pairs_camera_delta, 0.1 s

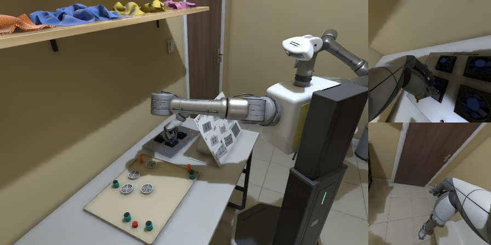R 803 -368 1504, 5 87 49, -46 -42 79, 104, tips 9 -10 133, 25 112 135, 7 113 135, -11 113 131. L -78 102 1395, 5 87 49, 96 -18 22, 15, tips 16 -35 134, 26 -67 135, 7 -65 134, -11 -46 60. Base. Camera 819, -5 -87 -49

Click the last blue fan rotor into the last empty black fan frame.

R: position x=+0 y=+0 z=+0 rotation rx=-0.1 ry=+0.0 rz=+0.0 | L: position x=+0 y=+3 z=+2 grip=-15 thumb thumb_x=+1 thumb_y=-8 thumb_z=-2 index index_x=-1 index_y=+4 index_z=-1 middle middle_x=+0 middle_y=+1 middle_z=+0 ring ring_x=+0 ring_y=+1 ring_z=+1 | base forward=+0 left=+0 turn_left=+0.0
